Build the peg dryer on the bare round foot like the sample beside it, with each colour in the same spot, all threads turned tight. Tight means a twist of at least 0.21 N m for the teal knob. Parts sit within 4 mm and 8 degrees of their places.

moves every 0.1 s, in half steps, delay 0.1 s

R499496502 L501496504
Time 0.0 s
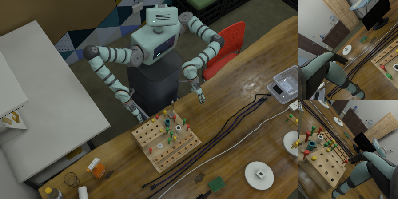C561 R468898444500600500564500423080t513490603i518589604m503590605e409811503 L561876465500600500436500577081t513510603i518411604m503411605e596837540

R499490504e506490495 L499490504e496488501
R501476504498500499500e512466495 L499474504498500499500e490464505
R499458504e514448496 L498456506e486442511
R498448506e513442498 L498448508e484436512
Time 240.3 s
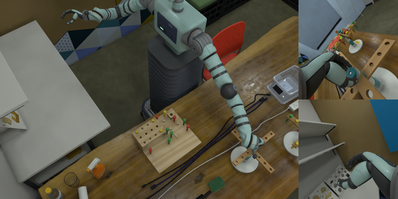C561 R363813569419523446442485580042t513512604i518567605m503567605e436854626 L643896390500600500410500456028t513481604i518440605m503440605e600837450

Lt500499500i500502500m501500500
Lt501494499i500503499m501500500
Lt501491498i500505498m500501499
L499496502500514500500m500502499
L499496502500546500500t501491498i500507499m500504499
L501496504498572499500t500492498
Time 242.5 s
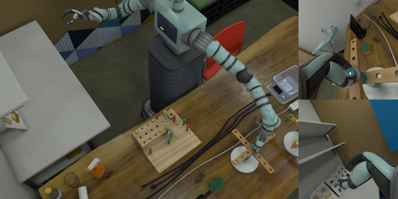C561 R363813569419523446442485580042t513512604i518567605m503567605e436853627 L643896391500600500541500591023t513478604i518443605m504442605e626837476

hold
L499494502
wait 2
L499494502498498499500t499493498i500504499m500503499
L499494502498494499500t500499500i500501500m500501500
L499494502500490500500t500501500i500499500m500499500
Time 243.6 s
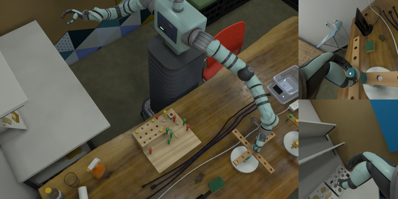C561 R363813569419523446442485580042t513512604i518567605m503567605e436853627 L643896391500600501522499598028t513480604i518440605m503439605e630835481

L493498502498410501500t500505500e503512518
L496496499498406501500e485540502
L501494496498398499500m500499500
L503496497501394498500
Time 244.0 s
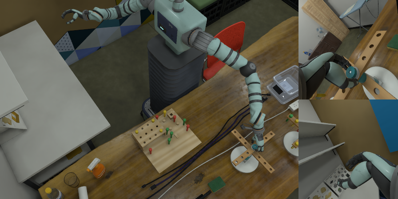C561 R363813570419522446442485580042t513512604i518567605m503567605e436854626 L642896392499600501456499590037t513485604i518436605m503435605e631835484

L501496498501394498500
L501496498501394498500
L502496501501392498500
L499496502502398499500
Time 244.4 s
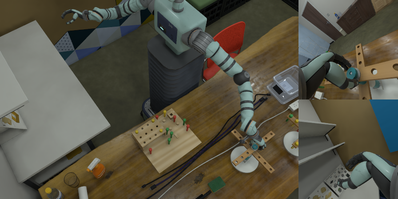C561 R363813569419523446442485580042t513512604i518567605m503567605e436854626 L643896391499600499405500532038t513486604i518436605m503435605e621842473

L499496502502410501500
L499498502502420501500
L498498506502448501500
hold
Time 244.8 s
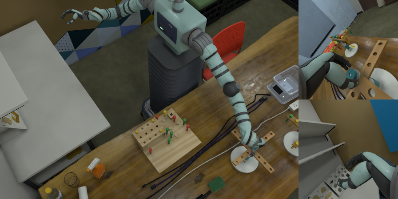C561 R363813569419523446442485580042t513512604i518567605m503567605e436854626 L644896390500600499407499464038t513486604i518435605m503435605e603840454

L498496506
L498496506502500501500
hold
L499496502
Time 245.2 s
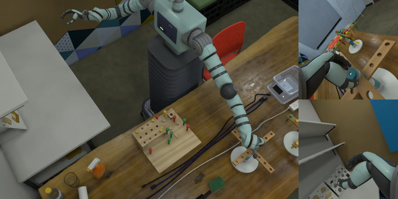C561 R363813569419523446442485580042t513512604i518567605m503567605e436854626 L643896390500600500410500456038t513486604i518435605m503435605e600837451

hold
hold
L499468504t500502500i500498500m500498500
L499444502500502500500t500503500i500497500
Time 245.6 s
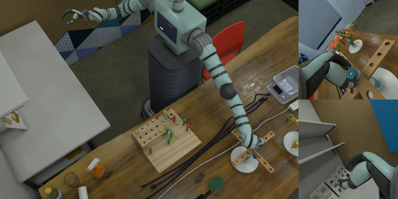C561 R363813569419523446442485580042t513512604i518567605m503567605e436854626 L643896390500600500410500456038t513486604i518435605m503435605e600837450

L490454497500518500500
L480474490500534500500
L472492483500544500500
L466506480500552500500
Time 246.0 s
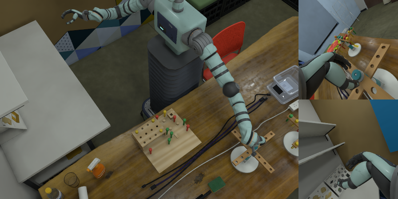C561 R363813569419523446442485580042t513512604i518567605m503567605e436854626 L641888389500600500405500468043t512489604i518433605m503433605e605840455

L464512479499556502500e528510531
L466512480499554502500
L468512480499554502500
L468512480499556502500
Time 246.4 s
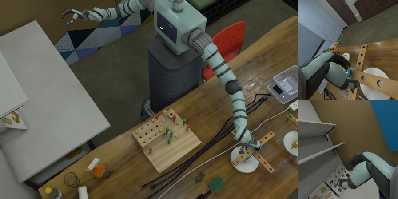C561 R363813569419523446442485580042t513512604i518567605m503567605e436853626 L634890384500600501400500508043t512489604i518433605m503433605e610843461

L466512480499556502500
L467512478498554501500
L467510478498554501500
L467510478499554502500
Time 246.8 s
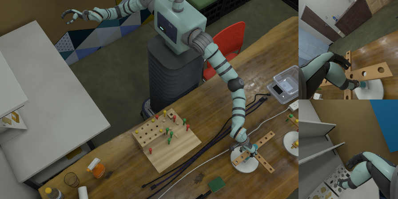C561 R363813569419523446442485580042t513512604i518567605m503567605e436854626 L626894379500600500412500548043t512489604i518433605m503433605e614843465

L469512478499554502500
L472514481498548499500
L482520489498532499500
L491526495499514502500
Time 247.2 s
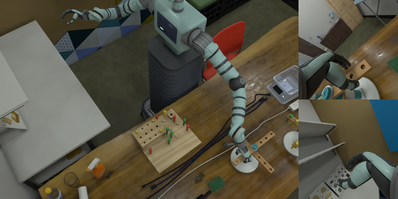C561 R363813569419523446442485580042t513512604i518567605m503567605e436854627 L619897374501600500437500578043t512489604i518433605m503433605e616842466

L496516499499504502500
hold
hold
hold
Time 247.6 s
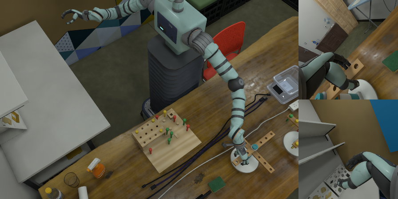C561 R363813569419523446442485580042t513512604i518567605m503567605e436854627 L618901373500600500442500582043t512489604i518433605m503433605e614843466

L502496499
L506496493
L509496492
L506496493
L503496497
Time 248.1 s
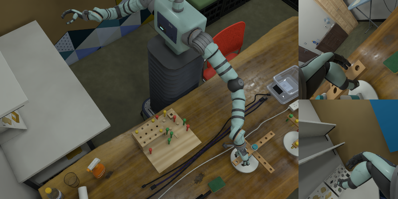C561 R363813569419523446442485580042t513512604i518567605m503567605e436854627 L619901372500600500442500582043t512489604i518433605m503433605e613843464

hold
L501496502
hold
hold
hold
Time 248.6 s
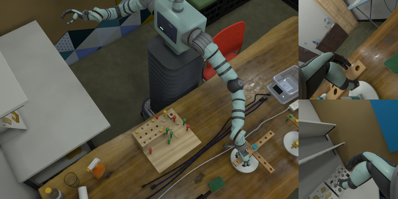C561 R363813569419523446442485580042t513512604i518567605m503567605e436854627 L620901371500600500442500582044t512489604i518433605m503433605e613843464

L500478506500498500500t500499500i500501500m500501500
L503460511500492500500
L513464518500474500500
L524476524500456500500e504496501
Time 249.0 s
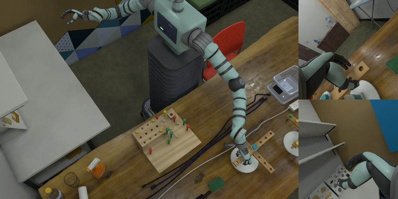C561 R363813569419523446442485580042t513512604i518567605m503567605e436854626 L620896373500600500438500578042t512488604i518433605m503433605e615842465

L530484525500448500500e497500497
L532486526500446500500e492504493
L530486527500444500500e486506490
L530486527501444498500e483504487
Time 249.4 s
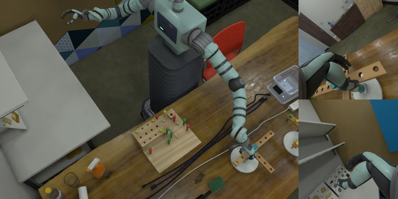C561 R363813569419523446442485580042t513512604i518567605m503567605e436854626 L627893378499600500413499549042t512488604i518433605m503434605e615842464

L531484528501446498500
L531486528500446500500
L531486528502446501500
L531486528502444499500
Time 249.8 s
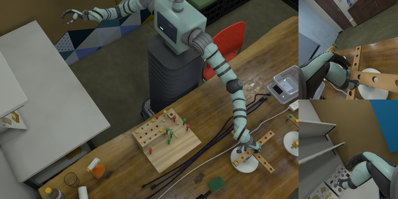C561 R363813569419523446442485580042t513512604i518567605m503567605e436853627 L634891384499600499400499509042t512488604i518433605m503434605e611842462

L531486528501444498500
L530488527501446498500
L526498524500454500500
L522512519500462500500
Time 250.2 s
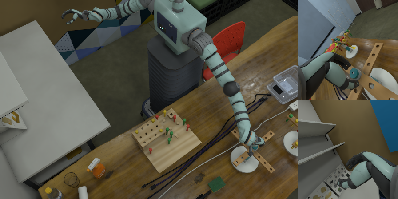C561 R363813569419523446442485580042t513512604i518567605m503567605e436853627 L641889389500600500405500469042t512488604i518433605m503434605e606841456

L513528512502478499500
L505536506501492498500
L499524502
hold
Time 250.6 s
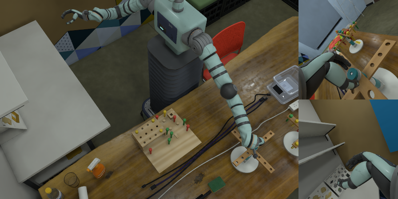C561 R363813569419523446442485580042t513512604i518567605m503567605e436853627 L643896391500600500411500455042t512488604i518433605m503434605e600837450

L501496504
hold
hold
Lt500497500i500503500m500503500
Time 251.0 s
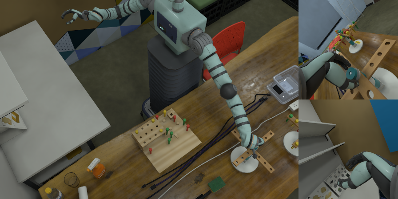C561 R363813569419523446442485580042t513512604i518567605m503567605e436853627 L643896391500600500410500456042t512488604i518433605m503434605e600838451

Lt500492500i500508500m500505500
L500496500t500495500i500505500m500505500
Lt500496500i500505500m500505500
Lt500497500i500504500m500505500
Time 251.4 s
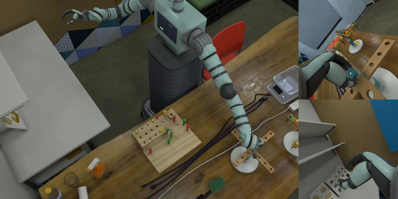C561 R363813569419523446442485580042t513512604i518567605m503567605e436853627 L643896391500600500410500456031t513483604i518439605m503438605e600837450

Lt500497500m500505500
Lt500496500m500503500
Lt500498500m500501500
Lt501494499i499504499m500502499
Lt501491498i499506499
L499496502500506500500m500503499
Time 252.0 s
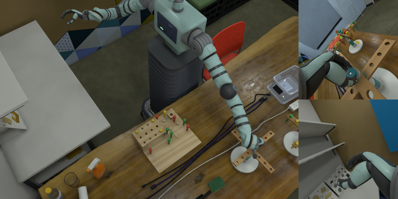C561 R363813569419523446442485580042t513512604i518567605m503567605e436853627 L643896390500600500410500456026t513481605i518442605m503442606e600837450

L499496502500534500500t501490498i500507499m500505499
L499496504499564502500i500507498
L500494508499582502500t499490498i500508498e584526589
L500496508500594500500e588500590
